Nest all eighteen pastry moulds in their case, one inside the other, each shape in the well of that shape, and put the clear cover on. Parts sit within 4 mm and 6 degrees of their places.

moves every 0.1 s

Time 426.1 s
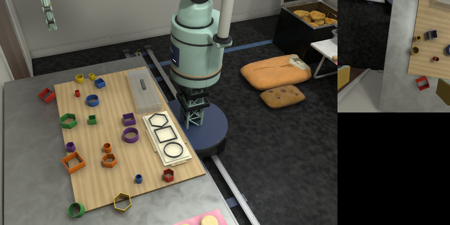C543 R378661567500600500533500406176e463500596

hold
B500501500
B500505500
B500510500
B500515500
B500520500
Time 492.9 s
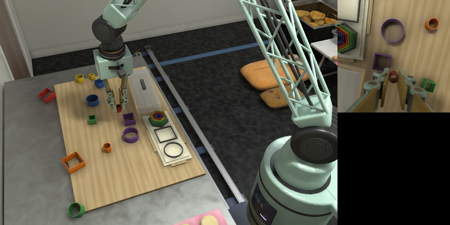C543 R455707481498600501406499467019e530537447

R545500466
R545500466
R545500467
R545500467
R544500467
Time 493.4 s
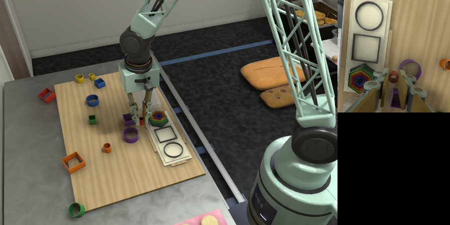C543 R478707462498600501406499467019e544527436

R545500466
R544501466
R543501468
R537502472
R531503477
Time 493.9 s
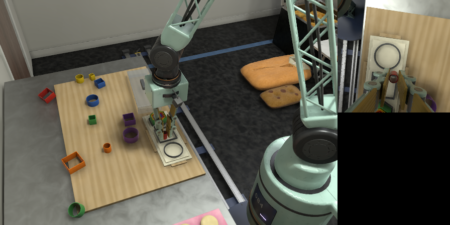C543 R500708445498600502406499467019e557520427

R521504485
R511504492
R504503497
hold
hold
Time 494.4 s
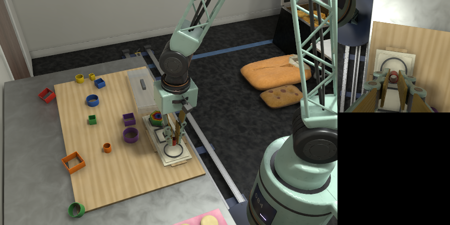C543 R506709440500600500406500467019e558520425

hold
R500503499
R500507499
R500511500
R500513500
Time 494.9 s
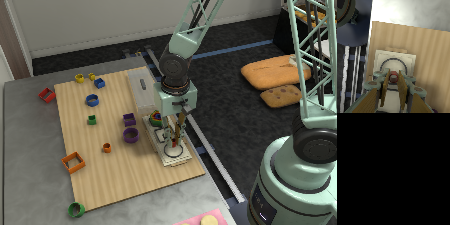C543 R506712440500600500406500467019e555521426

R500515500
R500514500
R500510500
R500507500
hold
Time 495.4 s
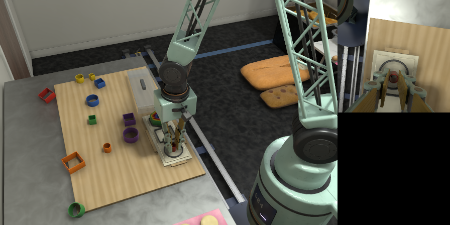C543 R506718440500600500406500467019e548524428

hold
R500500500
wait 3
R500500500500500500511
hold
hold
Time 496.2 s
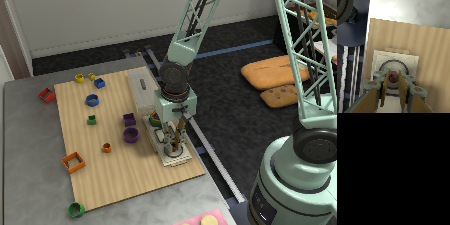C543 R506718440500600500406500467022e549524428

hold
hold
R500494500
R499487500500500500514
R487480500
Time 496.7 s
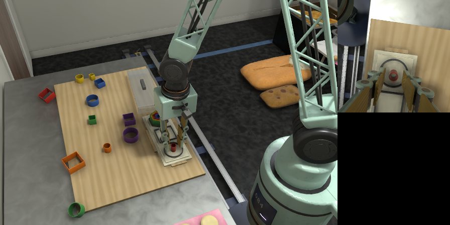C543 R505714440500600500406500467044e552523427

R471480501
R457485501
R450493501
R446499501
R446501501
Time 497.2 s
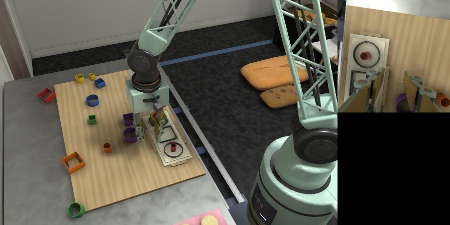C543 R482709442501600500406501467044e546525426

R445500501
R446501501
R447501501
R448502501
R454503501
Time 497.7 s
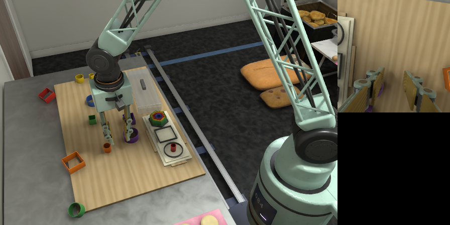C543 R454709443502600500406502467044e529534428

R462504501
R474505501
R484505500
R493504500
hold
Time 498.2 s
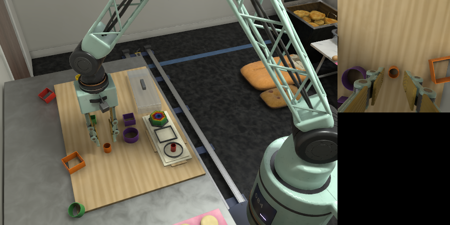C543 R444711444501600500406501467044e521539428

hold
R500506500
R500513500
R500520500
R500521500
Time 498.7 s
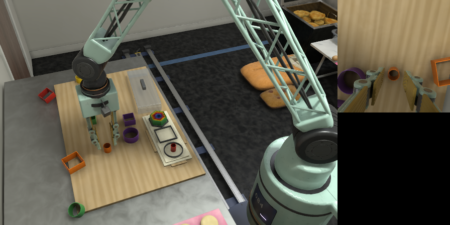C543 R444717444500600500406500467044e519541429

R500518500
R500511500
R500504500
hold
hold
R500500500500500500476
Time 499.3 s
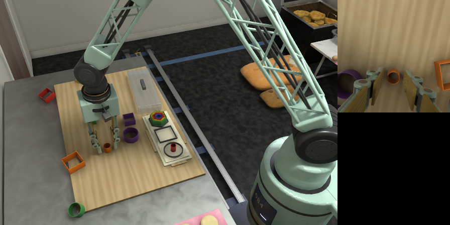C543 R444721444500600500406500467044e515543430

hold
hold
hold
hold
hold
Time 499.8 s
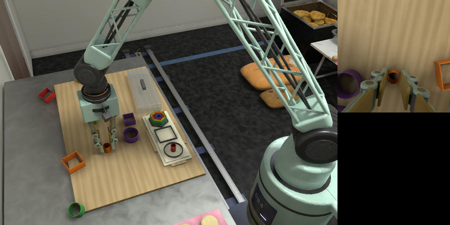C543 R444721444500600500406500467027e515543430

hold
R500500499500500500490
hold
R500500500
hold
hold
